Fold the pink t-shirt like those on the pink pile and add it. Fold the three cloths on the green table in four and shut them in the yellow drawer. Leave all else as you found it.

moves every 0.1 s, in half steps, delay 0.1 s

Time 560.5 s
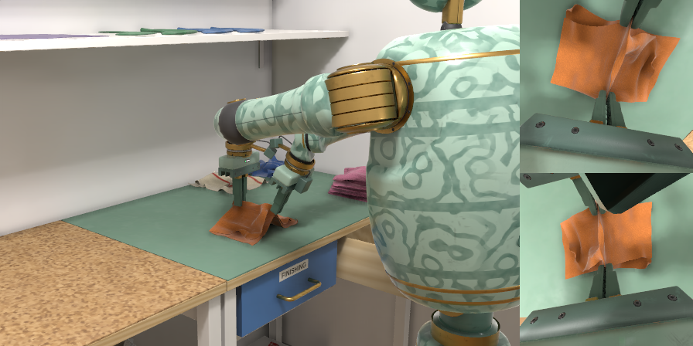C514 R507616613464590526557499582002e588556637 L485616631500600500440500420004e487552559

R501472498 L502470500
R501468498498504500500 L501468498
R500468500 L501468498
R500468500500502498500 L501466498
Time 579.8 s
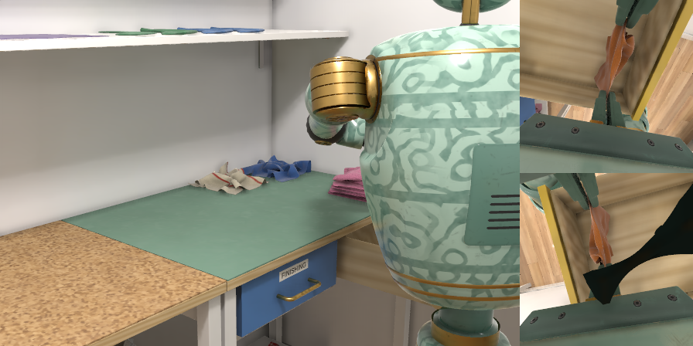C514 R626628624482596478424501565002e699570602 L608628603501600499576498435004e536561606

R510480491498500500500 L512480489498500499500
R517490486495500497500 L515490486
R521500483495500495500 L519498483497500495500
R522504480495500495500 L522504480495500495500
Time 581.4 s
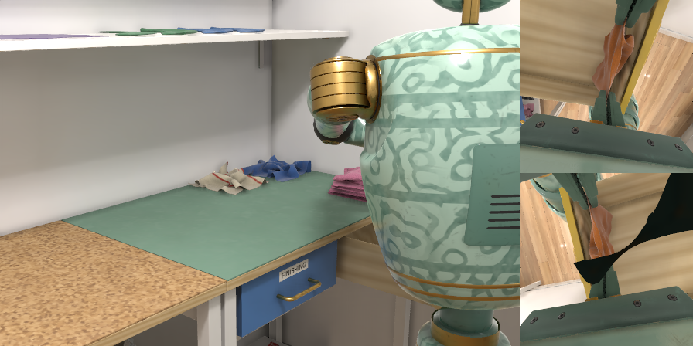C514 R632627619485595474425506565002e703567599 L614627598505600495576493435004e540562606

hold
hold
hold
L500500498
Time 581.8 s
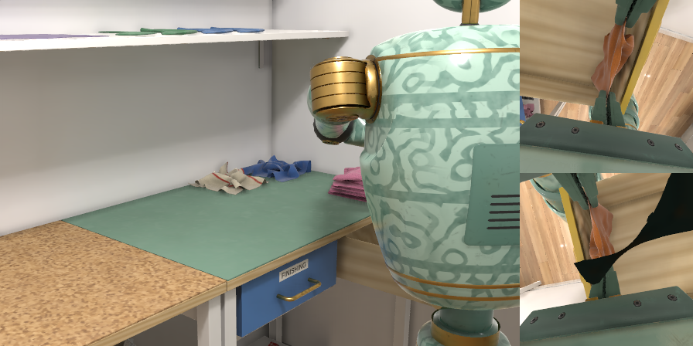C514 R632627619485595474425506565002e703567599 L614627598505600495576493435004e540562606

hold
hold
hold
hold
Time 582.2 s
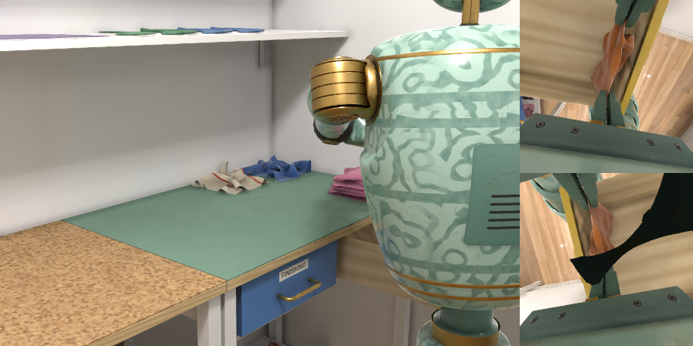C514 R632627619485595474425506565002e703567599 L614627598505600495576493435004e540562606

hold
hold
hold
hold
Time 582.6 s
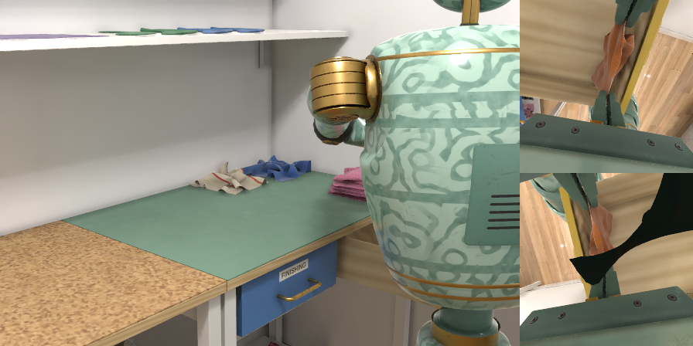C514 R632627619485595474425506565002e703567599 L614627598505600495576493435004e540562606

hold
hold
R500506500500500498500 L498506500500500498500
R499514502 L496514501
R493522506497500497500 L493522504498502499500
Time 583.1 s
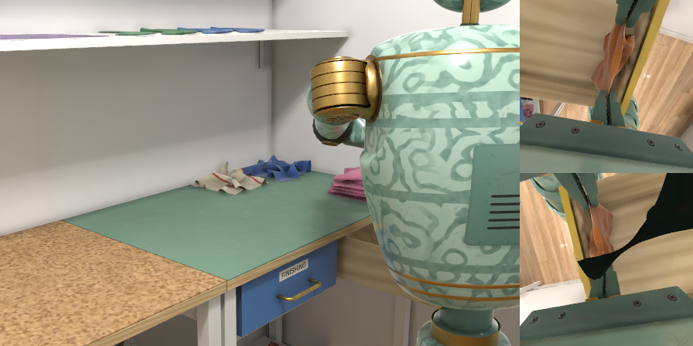C514 R632629619486595473425507565002e703568599 L614629598506600495576492435004e539563605

R488526509497500497500 L490524509498502499500
R483522514499500496500 L483522514497500497500
R479518517497500495500 L479518515497500495500
R477514518497500495500 L477516518497500495500
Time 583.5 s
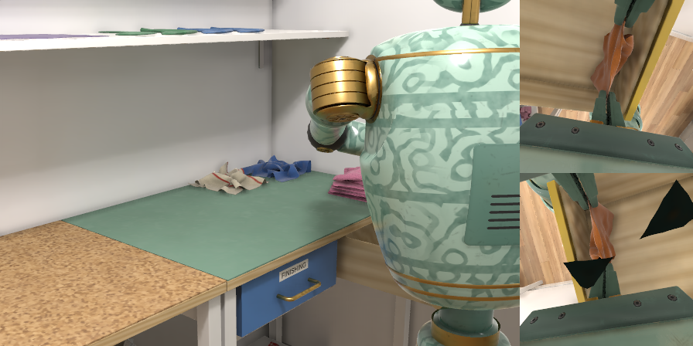C514 R629634622489595471425511565002e697571603 L610634601509599493575489435004e534567604

R477514518497500497500 L478514520497500497500
R479514517499500496500 L477514518497500497500
R479516517499500496500 L477516518
R477516518 L477518518498500499500
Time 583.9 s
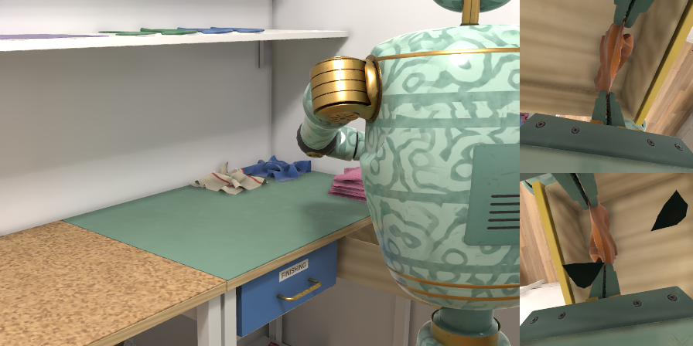C514 R624637626491595469425514565002e691573606 L606637605511599491574486435004e530569603

R477518518498500499500 L479518517497500497500
R479518517498500499500 L479518517
R481518515500500498500 L481518517500500498500
R484514512500500498500 L485516514
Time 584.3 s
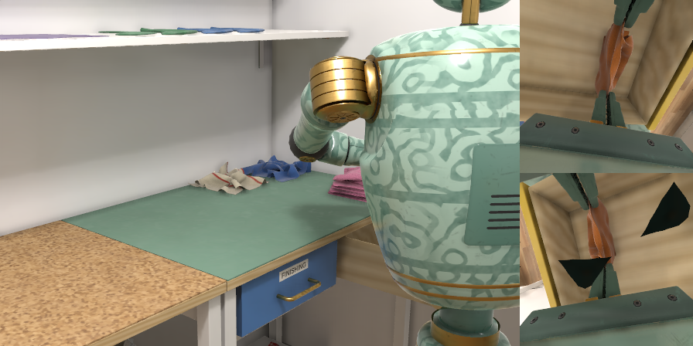C514 R619641630493594467425517564002e682576609 L601641609513599489574483435004e525572601

R490510509500500498500 L488510509500500498500
R493504506 L493504504
hold
hold
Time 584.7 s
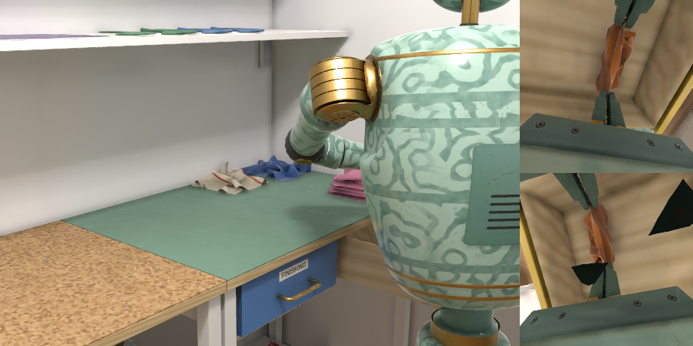C514 R618643631494594467425517564002e680577610 L599643611514598489574482435004e523572600

hold
hold
R495500503 L495500503
R488500509 L488500509
R481502515 L481502517499498502500
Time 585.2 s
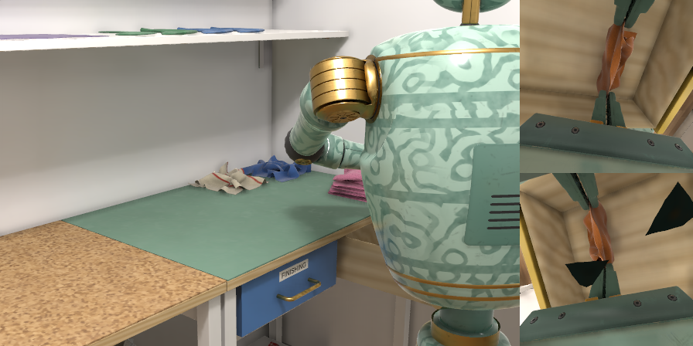C514 R616643632494594467425517564002e678577611 L598643612514598489574482435004e522572600

R478506520 L476504520
R475508523500502500500 L474508521
R474510521 L476512520
R477516518 L479518517
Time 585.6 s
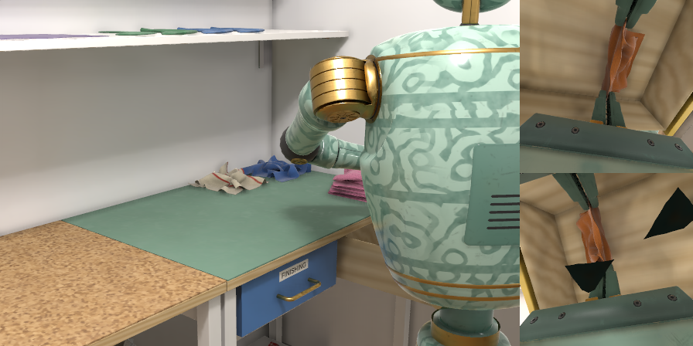C514 R611645637493594467426518565002e671578613 L593645616513598488575483436004e520572600

R481522517 L479522517
R483526514 L481524515
R482526512 L482526512
R482526512 L482528512
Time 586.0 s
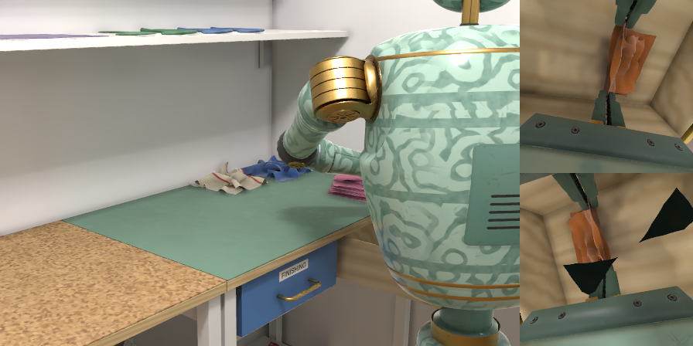C514 R607650641493594467426518565002e663580613 L589650620513598488575483436004e518575598

R485526514 L483526514
R484528512 L483526514
R484526512 L484526512
R486520510 L486522510
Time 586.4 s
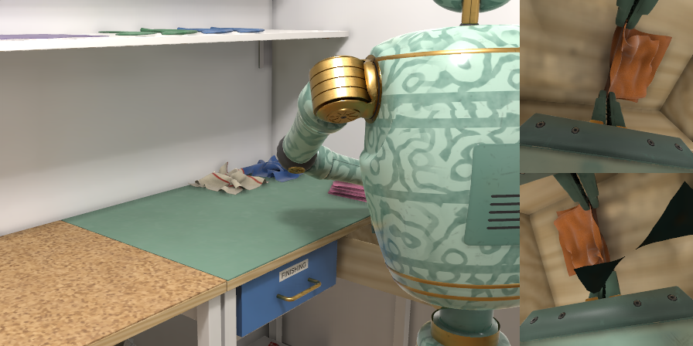C514 R603656644493594467426518565002e655581613 L585656623513598488575483436004e518577597

R491514506 L492514508
R497508503 L495508503
hold
hold
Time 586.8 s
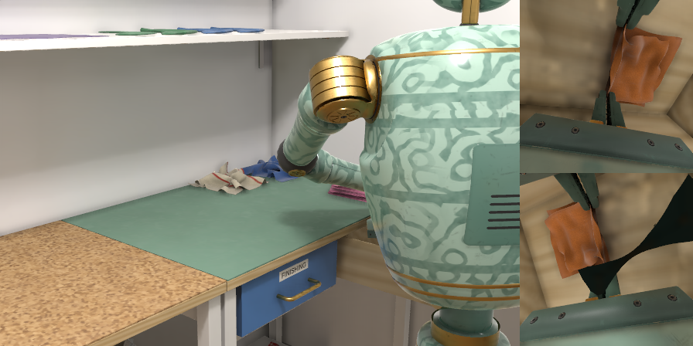C514 R602658645493594467426517565002e652581613 L584658624513598488575483436004e518578596

hold
R498500500500498500514 L500498502502500501512
R497500503500498502500 L501500504
L500500502502500501500
hold
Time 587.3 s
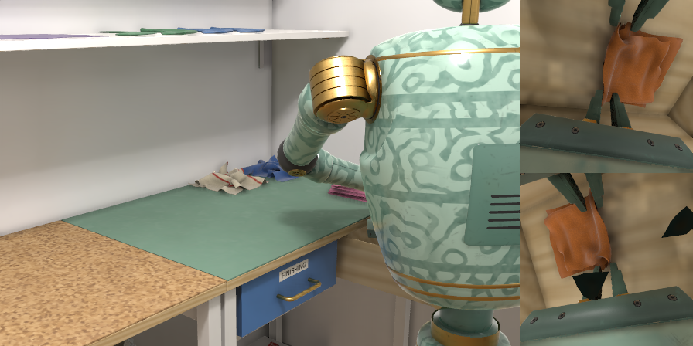C514 R602659645493594467425516564016e651581613 L584659624512599489575484436016e519578596

hold
hold
R495500503503500503500 L495498503503500503500
R491498506508500508500 L489498507506500507500
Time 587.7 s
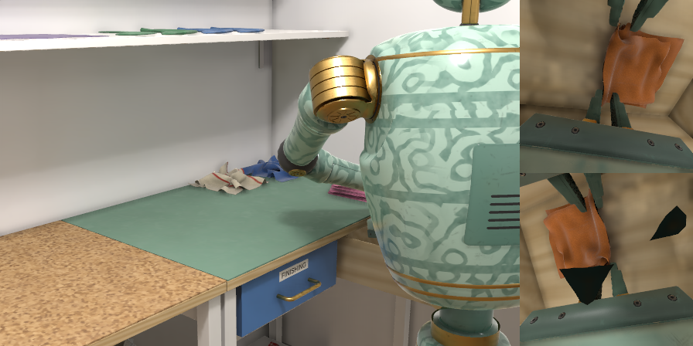C514 R602659645492594468425516564016e651581613 L584659624511599490575485435016e519578596

R488498511511500512500 L486500510511500512500
R485498514514500515500 L484498512514500515500
R484498512514502517500 L486498511514500515500
R490496509514502515503 L488496509512500516503
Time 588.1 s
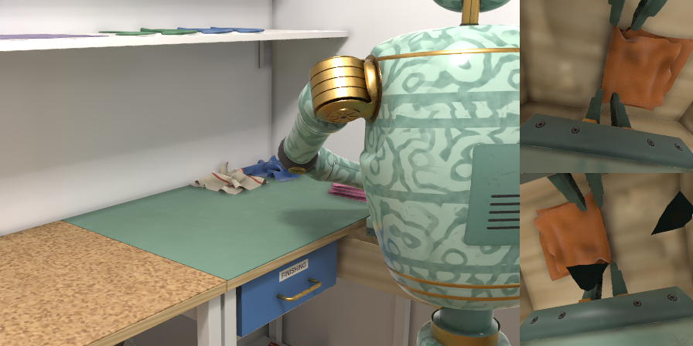C514 R599658648483596476424503565016e656583611 L580658627502600499576497435016e519576598

R495490505513500511500 L495490503511500512500
R499480502510500508500 L498480500508500508500
R500470498505500503500 L500470500
R501464498501500498503 L503464497500500500503
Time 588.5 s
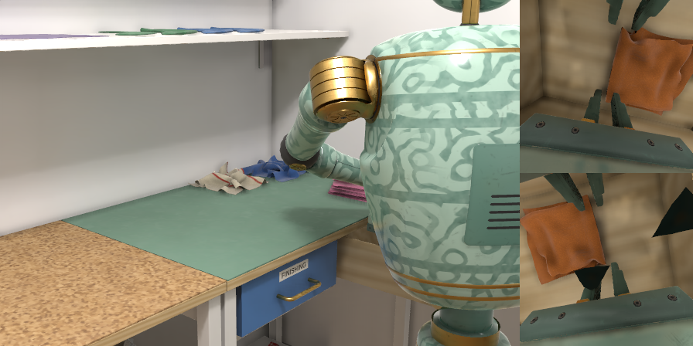C514 R598655649476596484425492565019e662583610 L579655628494600506576508435019e520574599

R503462497501500496500 L503462495
R503460497 L503460495498500499500
R507460494501500496500 L505460495
R510462491501500494504 L508462492495500497504
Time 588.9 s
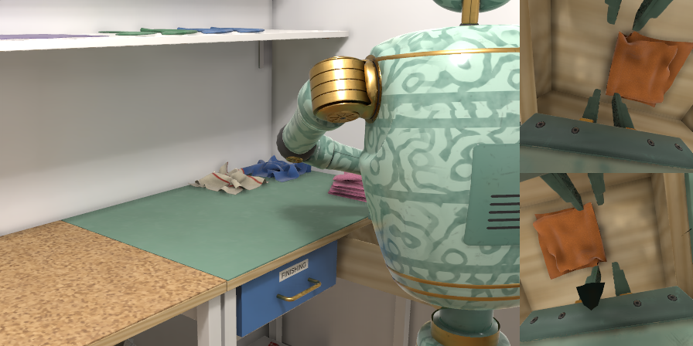C514 R598647648478596485425493565022e666580612 L580647627495600505576507435022e518569601

R512464491499500494500 L511466487
R516466488499500494500 L513466485497500497500
R518466488499500496500 L517466484497500497500
R520466487499500496503 L518468481497500497503
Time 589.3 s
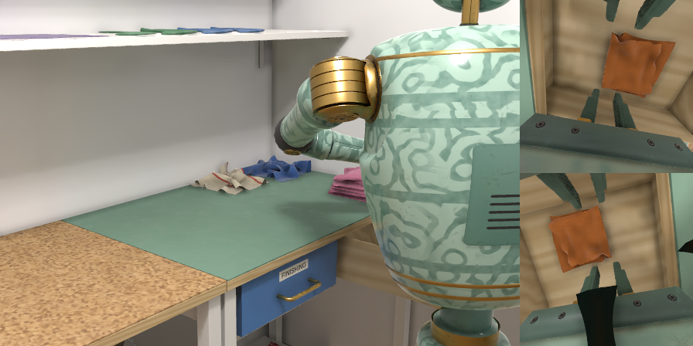C514 R601639646482597485424496565026e671576613 L582639624498600503576503435026e517566603

R521468485499500494500 L518468481
R521472485 L516470480498500499500
R518476488499500496500 L514476482
R512482491 L512482489498500499500
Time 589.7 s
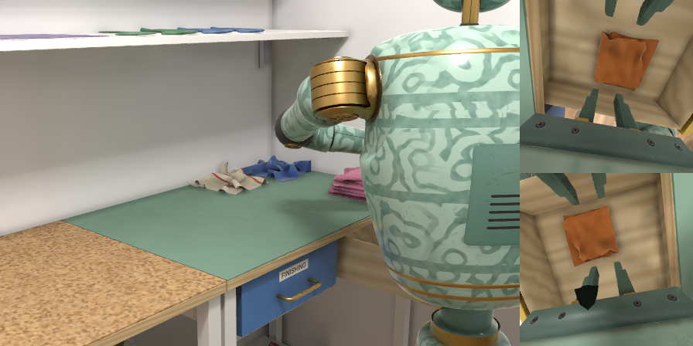C514 R606633643485598485425499566029e676573614 L586633620499600501576501435029e518563604

hold
R501496498 L500498498
L500500498
hold
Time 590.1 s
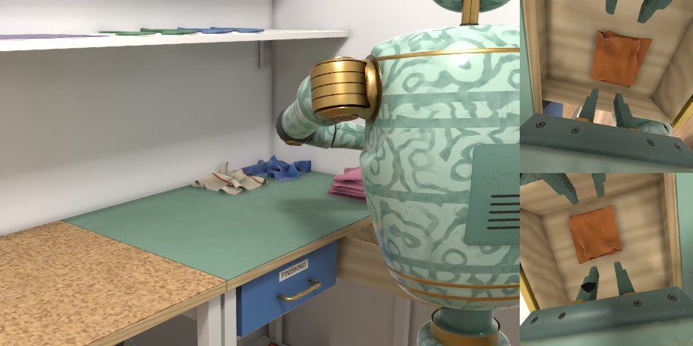C514 R607631642486598484425500566029e677572614 L587631619500600500576500435029e518562605

R500496500 L500496500
R498484500500506500500 L498484500502496500500
R498466500500514502500 L496468501503490497500
R500444500499524502500 L492448502503484497500
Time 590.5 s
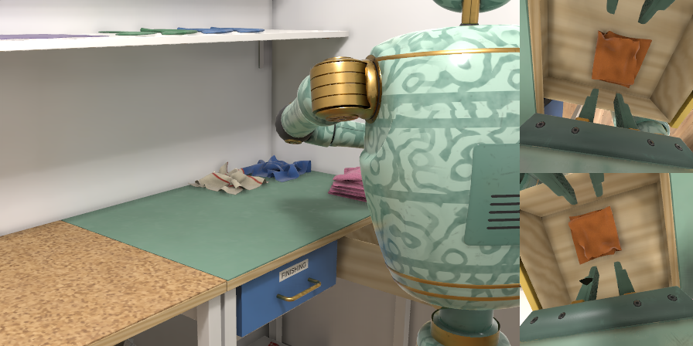C514 R607628642485598485428499569029e678571615 L587628620501600502578500437029e517560605

R500430502497530503500 L489434505503478497500
R501426504497534505500 L482430510505476497500
R501430504497534505500 L478436511507476496500
R499438506497534505500 L474446512505476497500
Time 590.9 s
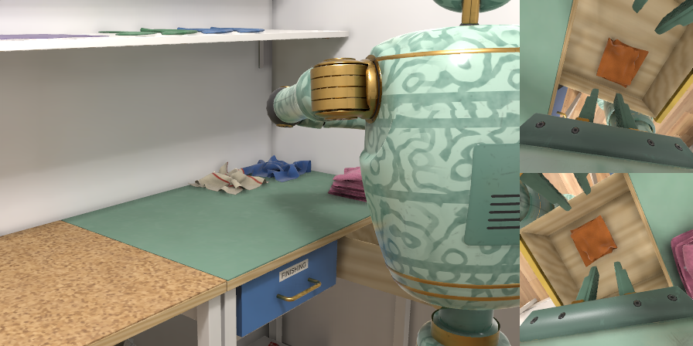C514 R607612643478597488447499585029e683563616 L583614622503600506588500452029e511550606

R499446506497534503500 L473458515505474497500
R499456506497534505500 L471470517508472498500
R499466506498534507500 L469478518510472500500
R500472508499534506500 L466484520510472500500
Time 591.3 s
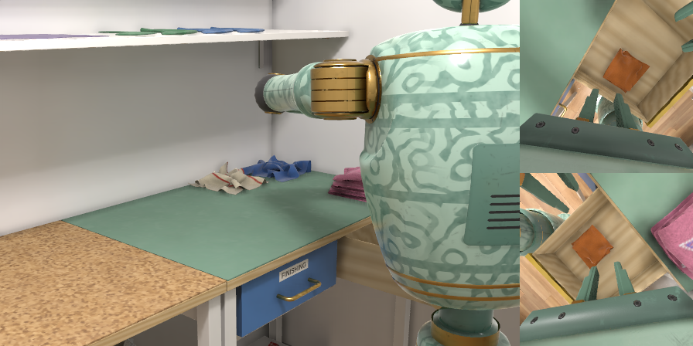C514 R607603644472596492471499596029e686557617 L577606625503599513596501471029e505543605

R498472511501534506500 L460488524510470500500
R496474511501534506500 L455490525511468502500
R497476513499536506500 L451488528511468502497
R497478515499534506500 L448490533513470501500e468496485
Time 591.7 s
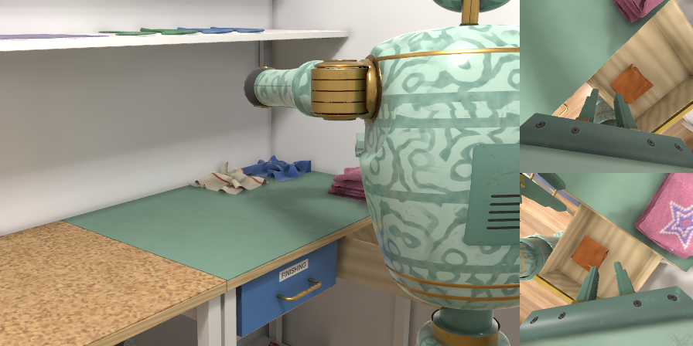C514 R607597647467594501498498600029e689555616 L567604631499598521600502494026e498540603

R495480514499534506500 L444492534513470501500
R495482514501534506500 L442492534511468502500
R495484514501534506500 L442492534510468500500
R495486515501534506500 L444494534513470501500
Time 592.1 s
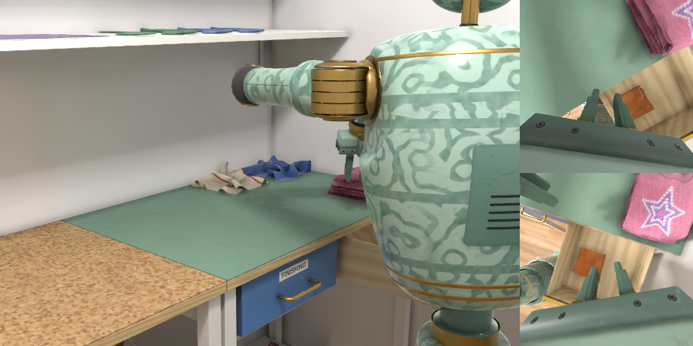C514 R606593650464593510524499597029e690553616 L555602639493596528598502518026e491539599

R494488516501534506500 L444496534513470501500
R493492514501534506500 L446498531511470502500
R493496512501534506500 L449498529511470502500
R493496512501534504500 L451500528509472502500
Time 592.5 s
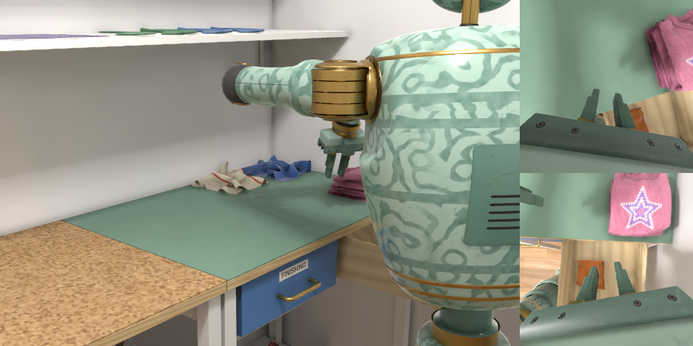C514 R604592654464591520548500588029e690552616 L543602646485593534591500540026e487538597

R491498513503534503500 L453502528505474505500
R489498513505534503500e485506506 L453504528505474505500
R489498513505536503500 L453506526505472505500
R489498513505534503500 L454508523505474505500
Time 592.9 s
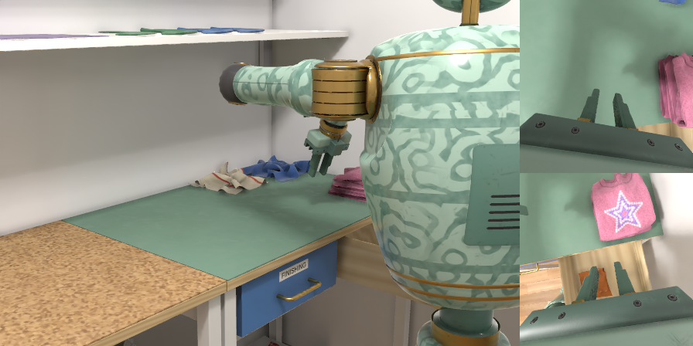C514 R602591657469590531570499572029e687553618 L533603652475591533581501558026e486538596

R489498513505534503500 L455510525505474505500
R489498513503534503500 L455512525505474505500
R487498513503534503500 L457514525505474505497
R485498514505536503500 L457516525505474505497
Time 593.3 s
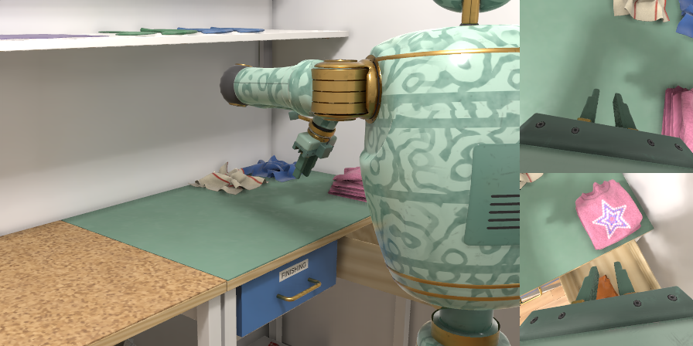C514 R599591660476588541586499551029e682552620 L523606658466589531568501573023e487539596

R487500513505534503500 L458516522505474505500
R488498511505526503500 L465512519505480503500
R491498506502520501500 L474508512503486503500
R497498503 L487504505502492501500
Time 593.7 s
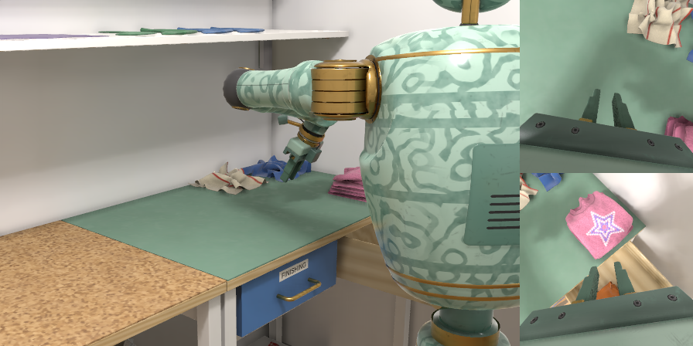C514 R597591663484587547595500532029e675552623 L515609662459587527555500583023e489541598

hold
R500498498500500502500 L502498500
hold
R500500498
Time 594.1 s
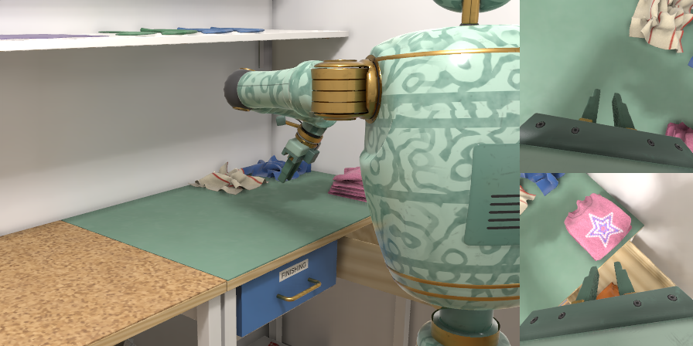C514 R596591663484587548595500531029e675552623 L514609663458587527554500584023e489541598

hold
hold
hold
R501500498 L502498500
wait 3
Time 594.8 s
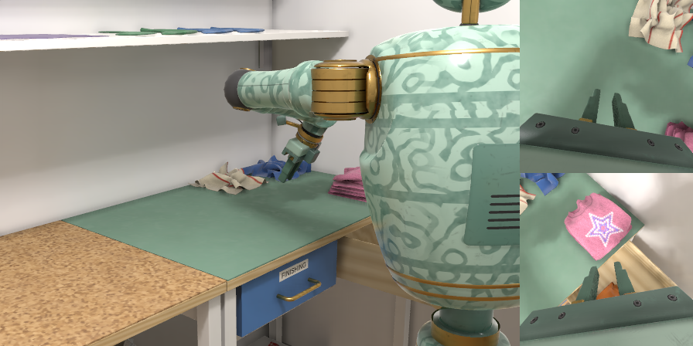C514 R597592663484587548595500531029e676552623 L515609663458587527554500584023e489541598

B501501500
B504503500
B507507500
B511511500
B515514500
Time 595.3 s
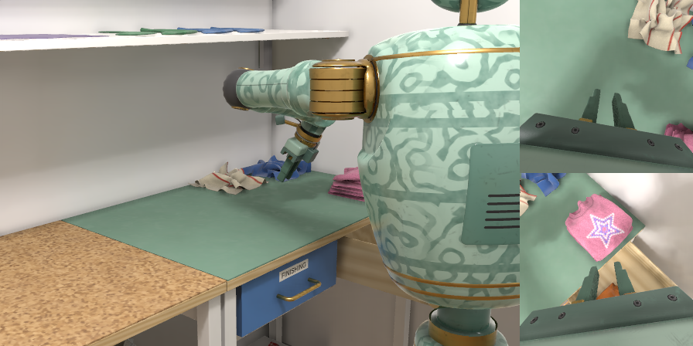C514 R595591664484586548595500531029e674552624 L513609664458587527554500584023e487541599

B518516500
B520518499
B521520499
B521520500
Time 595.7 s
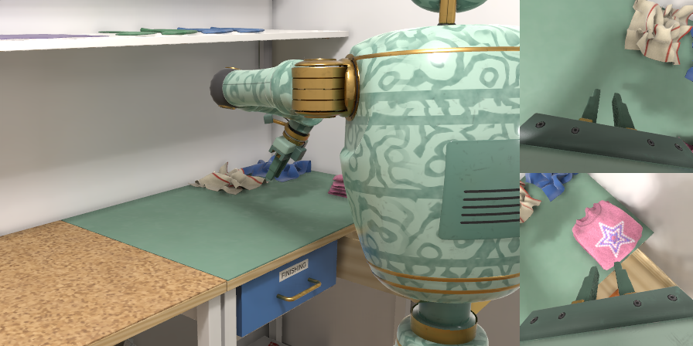C514 R586592672484587548595500531029e664552632 L504609672458587527555500584023e477541608

B521520500
B521520500
B520518500
B517516500
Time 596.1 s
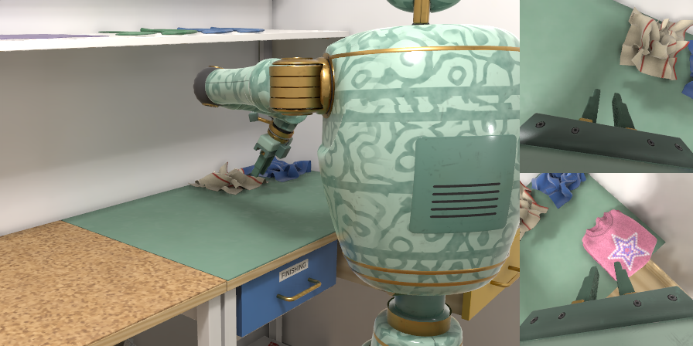C514 R576592679484587548595500531029e654552640 L494609679458587527555500584023e467541615

B514513500
B510510500
B507506500
hold
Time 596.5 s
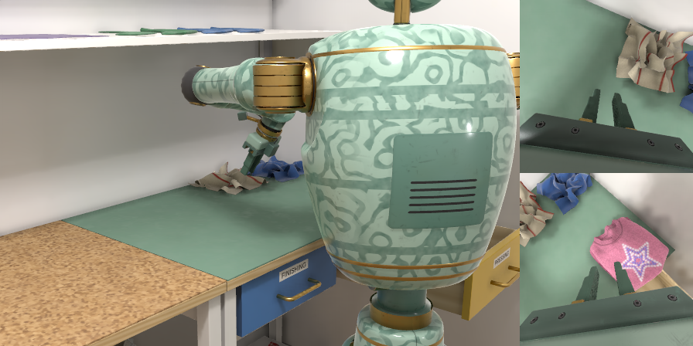C514 R570592684484587548595500531029e649552644 L488609684459587527555500584023e463541619

hold
hold
hold
hold
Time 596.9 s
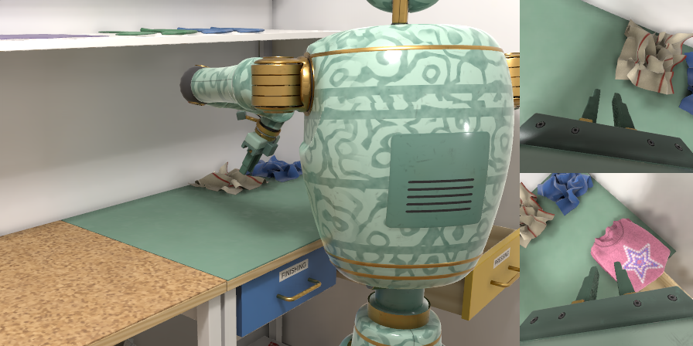C514 R570591684484587548595500531029e649552644 L488609685458587528555500584023e462541620

hold
hold
L493506504500498500500
L484514512500494500500
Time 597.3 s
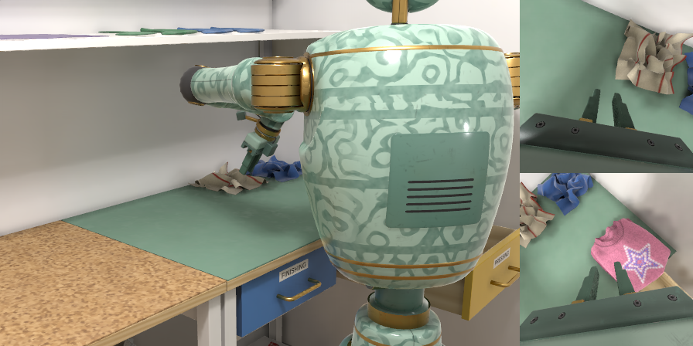C514 R570591685484587548595500531029e649552644 L488609685458587527555500584023e462542620

L478524520500490500500
L473530525500488500503
L472536527500488502500
L474536529500488502500
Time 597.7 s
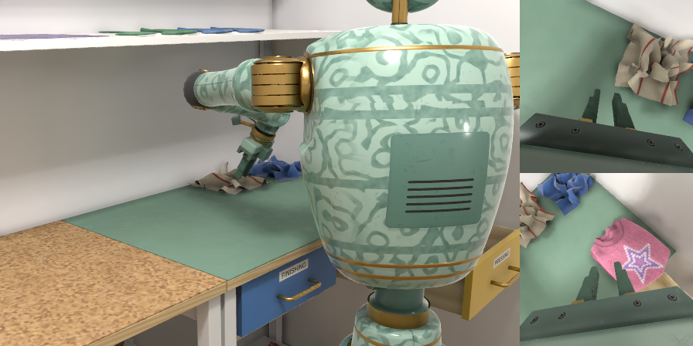C514 R570591685484587548595500531029e649552644 L483615690456587524548500588026e466546621

L478538528500488500500
L482538527502490500500
L487532522502494500500
L492522516502496500500
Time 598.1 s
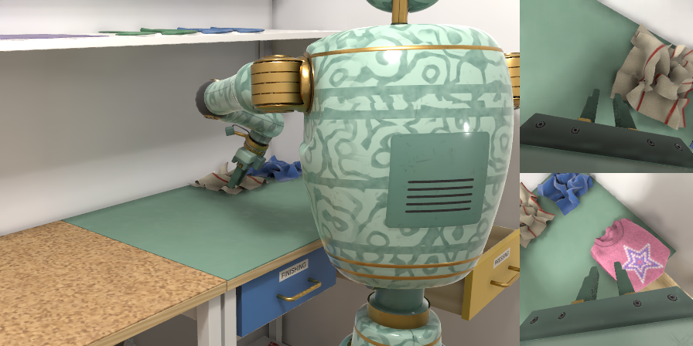C514 R570592685484587548595500531029e649552644 L478624696454587520540500592026e473552624

L496510509
hold
hold
hold
hold
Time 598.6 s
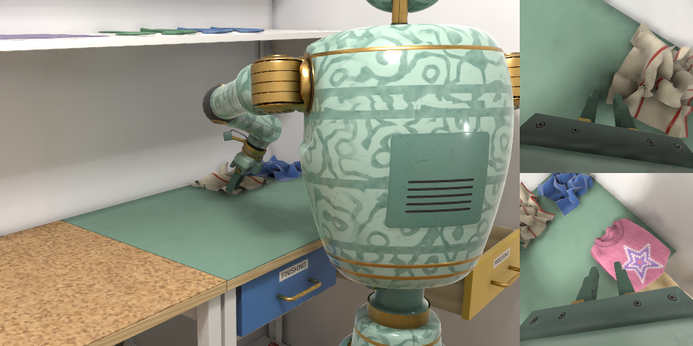C514 R570591685484587548595500531029e649552644 L477626697454587520539500592026e475553624

L500502502
L499506504500498500500
L500508508500496500500
L501506512500496502500
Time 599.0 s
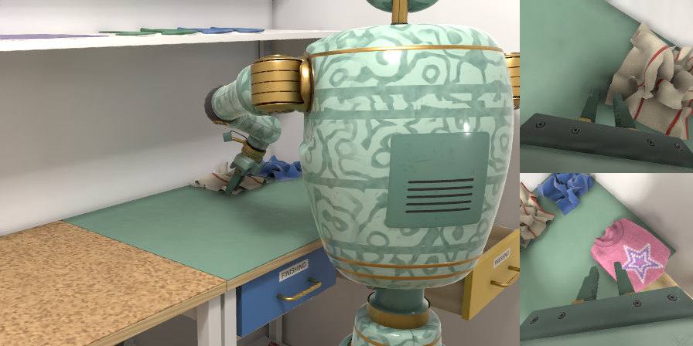C514 R570591685484587548595500531029e649552644 L477627698454587519538500592026e476554625

L502504516
L504502518
L506500515500500500500
L508500515
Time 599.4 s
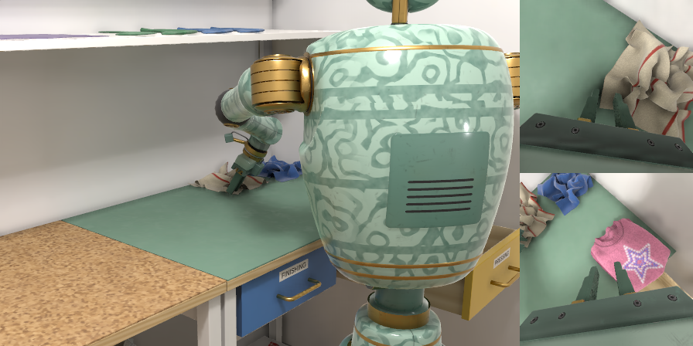C514 R570591685484587548595500531029e649552644 L478628702453586518537500593026e484556627

L507500513
L506498509
hold
hold
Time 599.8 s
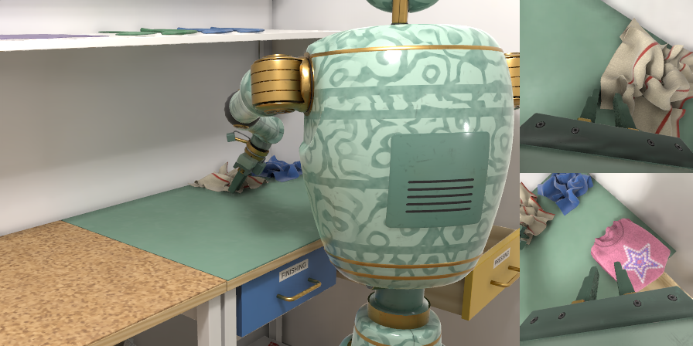C514 R570591685484587548595500531029e649552644 L479628704453586518537500593026e488556628

hold
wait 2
L498500500
hold
L500498498
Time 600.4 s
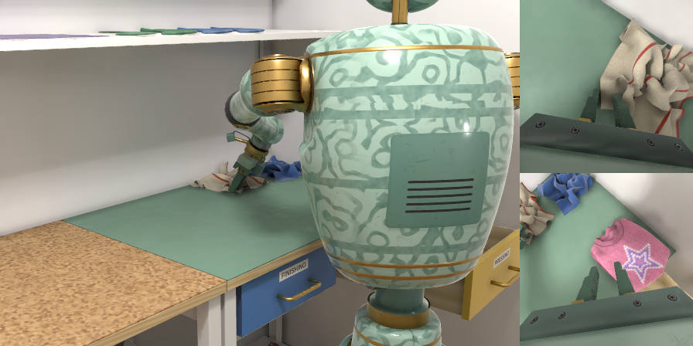C514 R570591685484587548595500531029e649552644 L479628704453586518537500593026e488556628

hold
hold
hold
L500502500
L498504500
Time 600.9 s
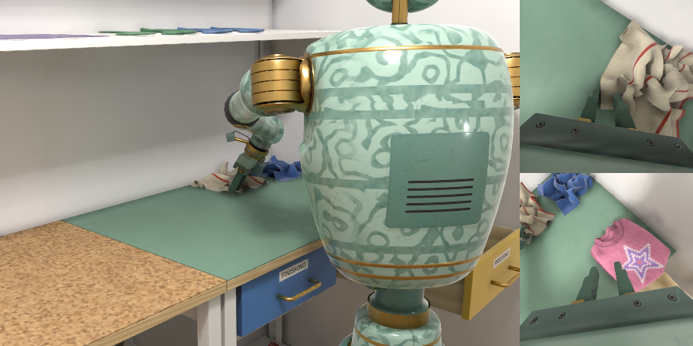C514 R570591685484587548595500531029e649552644 L478628704453586518537500593026e488556628

L498502500500500498500
hold
hold
hold
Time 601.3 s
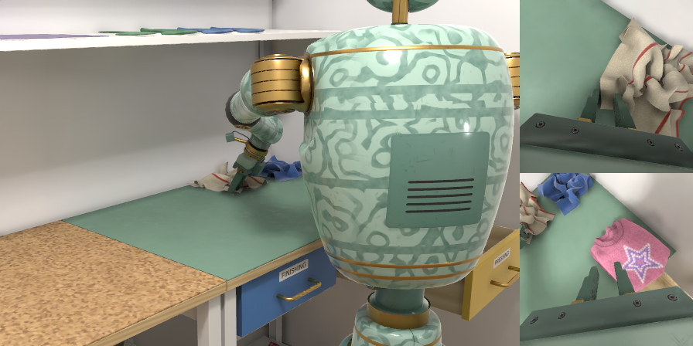C514 R570591684484587548595500531029e649552644 L478628705454587518537500593026e488557628

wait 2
L499500494
L497500486
L493500481
L492500477
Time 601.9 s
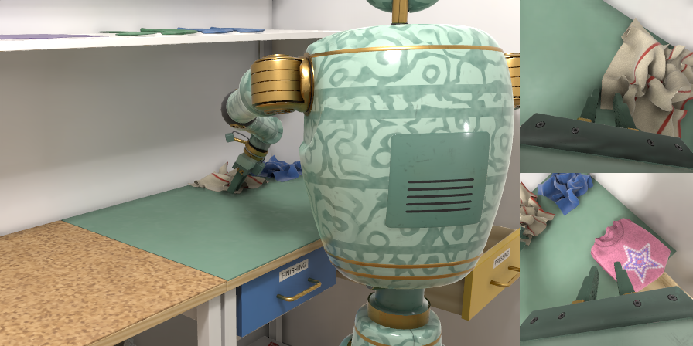C514 R570592685484587548595500531029e649552644 L478628702454587519537500593026e484556627

L494500477
L495500479
L495500479
L495500479
